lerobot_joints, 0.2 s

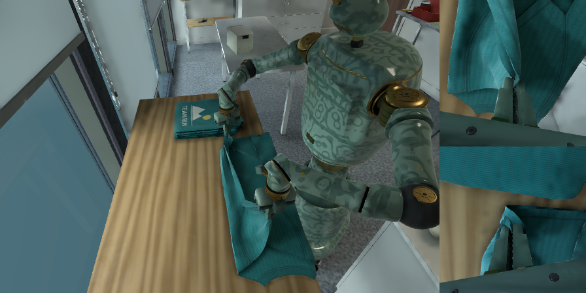R joints 62 41 -65 105 103 -117 -6, 462 -203 864, 0 0 -100, -98 -20 0, 3. L joints 86 60 -88 109 109 -98 -12, 464 295 915, 5 0 -100, -100 4 -5, 3. Torso joints 318. Base. Camera 705 680 1617, -16 -72 -68, -96 26 -4
{"right_j1.pos": 61.6, "right_j2.pos": 41.4, "right_j3.pos": -65.4, "right_j4.pos": 104.6, "right_j5.pos": 103.4, "right_j6.pos": -117.2, "right_j7.pos": -6.2, "right_grip.pos": 3, "left_j1.pos": 85.7, "left_j2.pos": 59.6, "left_j3.pos": -88.3, "left_j4.pos": 109.2, "left_j5.pos": 109.2, "left_j6.pos": -98.2, "left_j7.pos": -12.1, "left_grip.pos": 3, "t1.pos": 317.9, "forward.pos": 0.0, "left.pos": 0.0, "turn_left.pos": 0.0}

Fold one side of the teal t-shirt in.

{"right_j1.pos": 62.0, "right_j2.pos": 41.8, "right_j3.pos": -66.5, "right_j4.pos": 105.1, "right_j5.pos": 103.0, "right_j6.pos": -116.1, "right_j7.pos": 3.3, "right_grip.pos": 4, "left_j1.pos": 84.0, "left_j2.pos": 61.6, "left_j3.pos": -88.0, "left_j4.pos": 112.4, "left_j5.pos": 105.2, "left_j6.pos": -95.6, "left_j7.pos": -12.6, "left_grip.pos": 4, "t1.pos": 317.9, "forward.pos": -0.2, "left.pos": -0.2, "turn_left.pos": 0.0}
